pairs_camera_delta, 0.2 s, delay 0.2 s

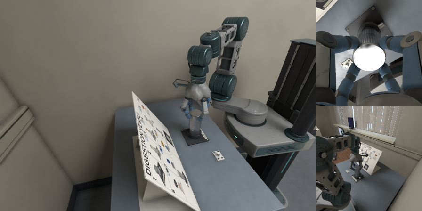R 173 35 709, 7 84 54, 94 -25 25, 54, tips 0 -36 157, 36 0 158, 0 37 157, -37 0 158. Base. Camera 572, -7 -84 -54

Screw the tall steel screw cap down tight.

position x=+0 y=+0 z=+0 rotation rx=+2.2 ry=+24.8 rz=+16.2 grip=-16 thumb thumb_x=+0 thumb_y=+9 thumb_z=-3 index index_x=-15 index_y=+0 index_z=-6 middle middle_x=+0 middle_y=-14 middle_z=-5 ring ring_x=+14 ring_y=+0 ring_z=-5 | base forward=+0 left=+0 turn_left=+0.0
